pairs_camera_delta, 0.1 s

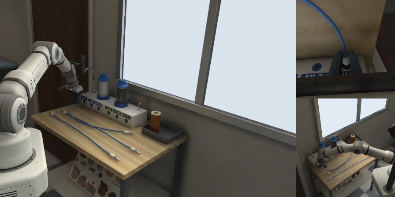R -438 21 1569, 12 83 54, -77 -26 58, 14. Camera 616, 8 -94 -33

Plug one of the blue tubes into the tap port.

position x=+10 y=-5 z=+9 rotation rx=+1.6 ry=+0.4 rz=-0.7 grip=-7
